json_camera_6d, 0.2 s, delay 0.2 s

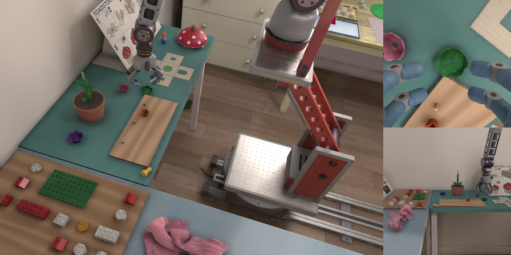R -199 -191 1307, -11 65 75, 94 -19 30, 51, tips 18 -33 133, 18 33 133, -18 34 133, -18 -33 133. Camera 938, 8 -65 -76
{"arm": {"position": [-0.199, -0.191, 1.307], "rotation": [-0.336, -0.736, 0.588, 0.936, -0.189, 0.298], "gripper": 0.051, "thumb": [0.018, -0.033, 0.133], "index": [0.018, 0.033, 0.133], "middle": [-0.018, 0.034, 0.133], "ring": [-0.018, -0.033, 0.133]}}

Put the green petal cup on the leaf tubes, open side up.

{"arm": {"position": [-0.194, -0.183, 1.322], "rotation": [-0.266, -0.742, 0.616, 0.961, -0.156, 0.228], "gripper": 0.051, "thumb": [0.018, -0.033, 0.133], "index": [0.018, 0.033, 0.133], "middle": [-0.018, 0.034, 0.133], "ring": [-0.018, -0.034, 0.133]}}
